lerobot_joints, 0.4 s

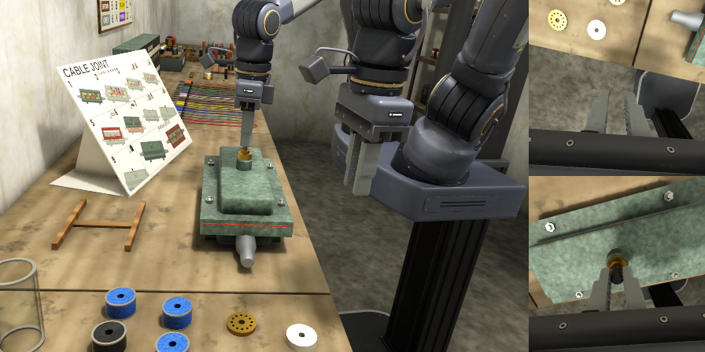R joints -52 58 -24 72 5 65 51, 473 112 169, 0 0 -100, -29 -96 0, 14. L joints 31 12 6 96 -21 65 -18, 392 436 217, 0 0 -100, 0 -100 0, 18. Torso joints 586. Base. Camera 655 908 427, -25 -89 -38, -97 24 9
{"right_j1.pos": -52.3, "right_j2.pos": 58.0, "right_j3.pos": -24.0, "right_j4.pos": 71.5, "right_j5.pos": 4.6, "right_j6.pos": 65.1, "right_j7.pos": 51.1, "right_grip.pos": 12, "left_j1.pos": 30.8, "left_j2.pos": 12.2, "left_j3.pos": 5.5, "left_j4.pos": 95.9, "left_j5.pos": -21.3, "left_j6.pos": 64.6, "left_j7.pos": -17.6, "left_grip.pos": 17, "t1.pos": 586.3, "forward.pos": 0.0, "left.pos": 0.0, "turn_left.pos": 0.0}

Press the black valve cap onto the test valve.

{"right_j1.pos": -52.1, "right_j2.pos": 58.5, "right_j3.pos": -23.9, "right_j4.pos": 72.1, "right_j5.pos": 4.6, "right_j6.pos": 63.9, "right_j7.pos": 51.0, "right_grip.pos": 6, "left_j1.pos": 30.8, "left_j2.pos": 12.2, "left_j3.pos": 5.5, "left_j4.pos": 95.9, "left_j5.pos": -21.3, "left_j6.pos": 64.6, "left_j7.pos": -17.6, "left_grip.pos": 17, "t1.pos": 586.3, "forward.pos": 0.0, "left.pos": -0.1, "turn_left.pos": 0.0}
